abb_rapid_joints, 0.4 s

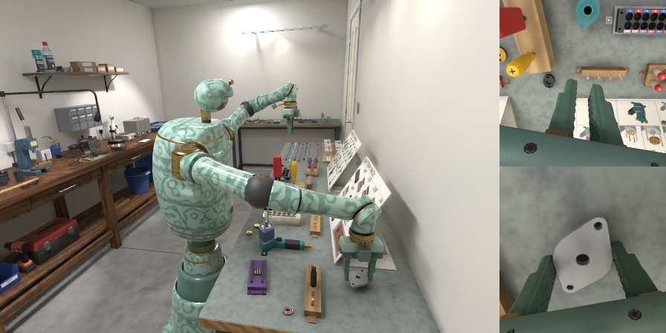R joints 92 37 -102 50 123 -90 -54, 610 -376 35, 0 -1 -100, 100 7 -1, 58. L joints 148 70 -116 103 164 -139 68, 403 407 326, 0 0 -100, 30 96 0, 14. Torso joints 323. Base. Camera 419 -1145 613, -15 94 -29, 99 14 -4
T_ROB_R: MoveAbsJ [92.4,37.2,-102.4,50.5,122.9,-90.5,-53.9], vmax, fine, tool0;
T_ROB_R: g_MoveTo 57.5;
T_ROB_L: MoveAbsJ [148.2,70.5,-115.6,103.0,163.6,-138.6,67.8], vmax, fine, tool0;
T_ROB_L: g_MoveTo 14.0;
Set_torso [322.9];
Set_base [0.0,0.0,0.0];

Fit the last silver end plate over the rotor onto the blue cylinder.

T_ROB_R: MoveAbsJ [92.9,37.4,-102.2,50.8,123.2,-91.1,-53.6], vmax, fine, tool0;
T_ROB_R: g_MoveTo 47.4;
